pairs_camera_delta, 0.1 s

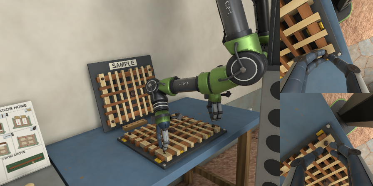R 372 122 1027, 8 96 25, 13 24 -96, 16, tips 0 -17 146, 12 16 147, -12 16 147. L 98 213 827, 9 96 26, 13 24 -96, 6, tips 0 12 145, 12 -12 146, -12 -11 147. Base. Camera 494, -8 -96 -25

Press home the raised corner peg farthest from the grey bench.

R: position x=+0 y=+0 z=+0 grip=+1 thumb thumb_x=+0 thumb_y=+0 thumb_z=+0 index index_x=+0 index_y=+0 index_z=+0 middle middle_x=+0 middle_y=+1 middle_z=+0 | L: position x=+1 y=+5 z=+3 rotation rx=+0.0 ry=+0.3 rz=-1.3 grip=-6 thumb thumb_x=+0 thumb_y=-4 thumb_z=-1 index index_x=+0 index_y=+4 index_z=-1 middle middle_x=+0 middle_y=+4 middle_z=-1 | base forward=+0 left=+0 turn_left=+0.0
